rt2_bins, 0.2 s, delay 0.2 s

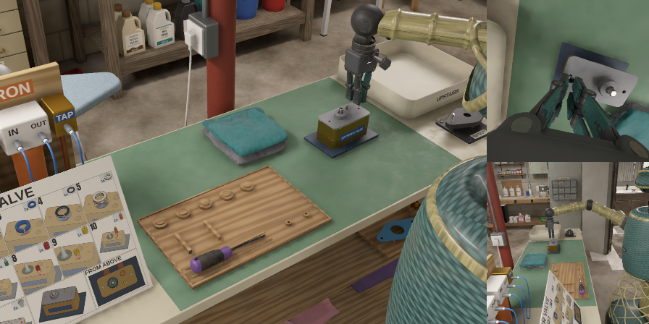R 741 -440 121, 0 -1 -100, 3 100 -1, 10. Base. Camera -243 816 1043, 61 -52 -60, -63 -77 3

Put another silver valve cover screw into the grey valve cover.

0 128 128 128 128 128 128 236 128 128 128
